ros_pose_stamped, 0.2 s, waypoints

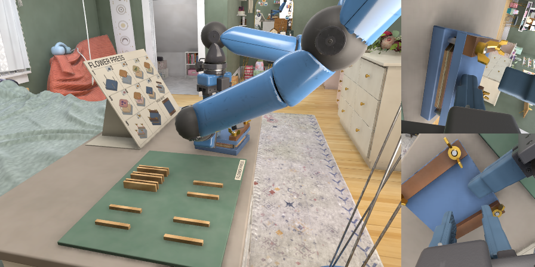R 528 -140 104, 1 0 -100, 58 82 0, 37. L 519 -104 59, -4 -90 -43, -2 -43 90, 0. Base. Camera 354 680 362, 24 -90 -36, -97 -25 -2
right_pose: {position: {x: 0.5283, y: -0.1397, z: 0.1042}, orientation: {x: 0.302, y: 0.953, z: 0.001, w: 0.003}}
right_gripper: {position: 0.0370}
left_pose: {position: {x: 0.5190, y: -0.1040, z: 0.0589}, orientation: {x: 0.846, y: -0.021, z: -0.012, w: 0.533}}
left_gripper: {position: 0.0000}
base: {forward: 0.0000, left: 0.0000, turn_left: 0.000}

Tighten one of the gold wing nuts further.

right_pose: {position: {x: 0.4976, y: -0.1653, z: 0.1019}, orientation: {x: 0.234, y: 0.972, z: 0.000, w: -0.003}}
left_pose: {position: {x: 0.5185, y: -0.1039, z: 0.0433}, orientation: {x: 0.856, y: -0.017, z: -0.009, w: 0.517}}
left_gripper: {position: 0.0004}
base: {forward: 0.0001, left: -0.0001, turn_left: 0.000}
